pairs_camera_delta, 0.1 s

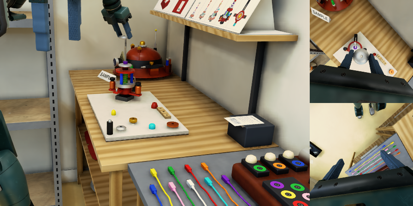R -163 -112 611, -4 95 32, 20 -31 93, 110. L -125 -280 1446, 27 70 66, 79 23 -56, 45. Base. Camera 1273, 4 -95 -32

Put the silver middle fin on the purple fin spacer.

R: position x=+0 y=+0 z=+0 | L: position x=-7 y=-16 z=+9 rotation rx=+0.1 ry=-0.1 rz=+0.1 grip=-9 | base forward=+0 left=+0 turn_left=+0.0
